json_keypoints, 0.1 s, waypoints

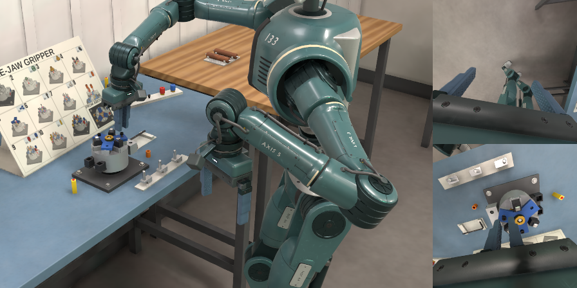R 502 -85 147, 8 -7 -99, 60 80 0, 15. L 232 420 238, -1 -1 -100, 58 -82 0, 110. Base. Camera 273 1456 945, -2 -87 -48, -100 1 3
{"right": {"points": [491.8, -77.5, 265.9, 491.1, -99.2, 146.6, 512.0, -71.6, 146.5]}, "left": {"points": [233.0, 420.4, 358.0, 269.2, 366.6, 237.9, 194.2, 472.8, 238.2]}, "base": [0.0, 0.0, 0.000]}

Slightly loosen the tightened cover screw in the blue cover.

{"right": {"points": [500.4, -76.6, 286.1, 493.1, -96.3, 166.7, 520.1, -74.6, 166.5]}, "left": {"points": [232.9, 420.4, 357.0, 269.1, 366.7, 236.9, 194.2, 472.9, 237.1]}, "base": [0.1, 0.4, -0.001]}
